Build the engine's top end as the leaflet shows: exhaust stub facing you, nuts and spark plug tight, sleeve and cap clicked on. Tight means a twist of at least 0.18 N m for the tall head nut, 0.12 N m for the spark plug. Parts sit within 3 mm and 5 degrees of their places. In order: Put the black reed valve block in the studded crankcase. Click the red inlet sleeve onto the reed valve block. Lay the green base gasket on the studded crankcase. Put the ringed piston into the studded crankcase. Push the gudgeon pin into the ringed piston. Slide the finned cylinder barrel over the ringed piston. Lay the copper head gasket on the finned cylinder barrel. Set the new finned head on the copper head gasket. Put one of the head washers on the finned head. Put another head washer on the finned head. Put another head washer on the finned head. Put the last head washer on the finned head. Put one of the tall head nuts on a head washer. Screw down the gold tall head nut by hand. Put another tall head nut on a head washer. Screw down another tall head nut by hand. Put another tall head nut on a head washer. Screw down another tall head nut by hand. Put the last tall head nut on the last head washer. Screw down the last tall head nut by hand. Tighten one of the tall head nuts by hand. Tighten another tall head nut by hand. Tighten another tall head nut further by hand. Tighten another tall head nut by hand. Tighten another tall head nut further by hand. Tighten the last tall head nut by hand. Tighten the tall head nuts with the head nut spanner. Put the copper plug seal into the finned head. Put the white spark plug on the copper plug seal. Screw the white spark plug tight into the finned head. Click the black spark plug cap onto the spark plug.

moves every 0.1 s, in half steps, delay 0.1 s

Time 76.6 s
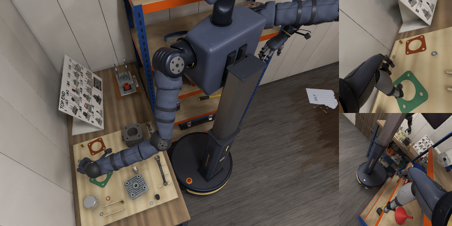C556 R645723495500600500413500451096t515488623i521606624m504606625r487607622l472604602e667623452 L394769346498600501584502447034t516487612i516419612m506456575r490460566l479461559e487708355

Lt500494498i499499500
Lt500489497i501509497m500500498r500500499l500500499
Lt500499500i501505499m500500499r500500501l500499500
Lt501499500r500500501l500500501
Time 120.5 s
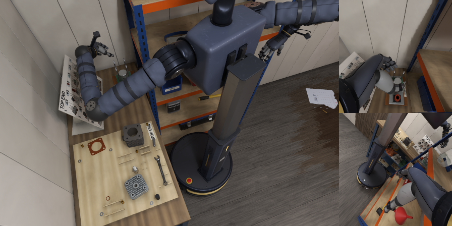C556 R645723495500600500413500451096t515488623i521606624m504606625r487607622l472604602e667623452 L413696483554575538558499418052t515487624i521420625m504420626r488419622l472417609e428670370

L518546451494536509500
L520548449496536509500
L520550449496536509500
L523552446496536509500
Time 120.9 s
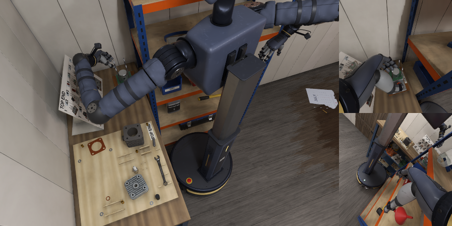C556 R645723495500600500413500451096t515488623i521606624m504606625r487607622l472604602e667623452 L417706472557580520534499406052t515487624i521420625m504420626r488419622l472417609e429670367

L525554446496536511500
L527554443498536511500
L528552441498536511500
L530552440498536511500
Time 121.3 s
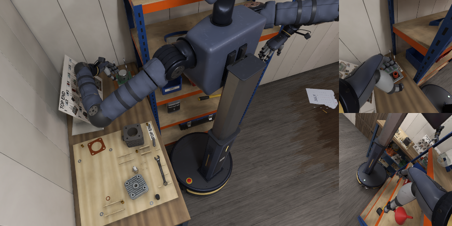C556 R645723495500600500413500451096t515488623i521606624m504606625r487607622l472604602e667623452 L422718460554584503507499400052t515487624i521420625m504420626r488419622l472417609e432671364

L532552440500536510500
L534550438502536510500
L536548437500536510500
L538548437500536510500
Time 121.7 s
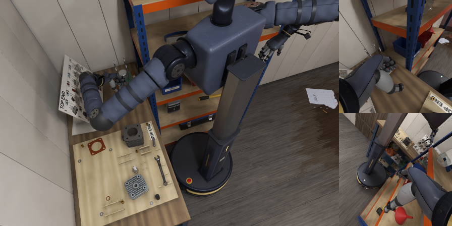C556 R645723495500600500413500451096t515488623i521606624m504606625r487607622l472604602e667623452 L429729446545588490481499402052t515487624i521420625m504420626r488419622l472417609e434670359

L539546434502534510500
L541544434504534509500e503468477
L541540434504536509500e502466479
L543538434504536509500
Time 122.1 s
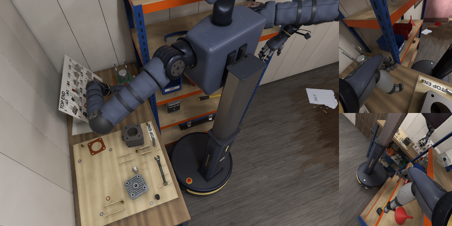C556 R645723495500600500413500451096t515488623i521606624m504606625r487607622l472604602e667623452 L437740431534592481456498410052t515487624i521420625m504420626r488419622l472417609e435665354

L545536433506536509500
L547530435506536509500
L547526435506536507500
L548522437508536507500
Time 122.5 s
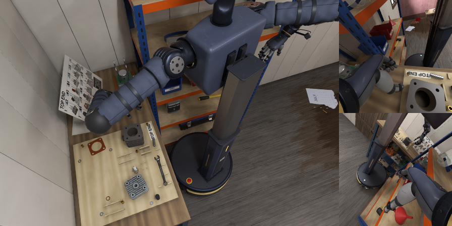C556 R645723495500600500413500451096t515488623i521606624m504606625r487607622l472604602e667623452 L447748417522595477433497425052t515487624i521420625m504420626r488419622l472417609e435657351

L550518436508534507500
L552512438508534507500e460424543
L553508442507536505500e466442544
Re500500500 L550502448507536505500e482464530
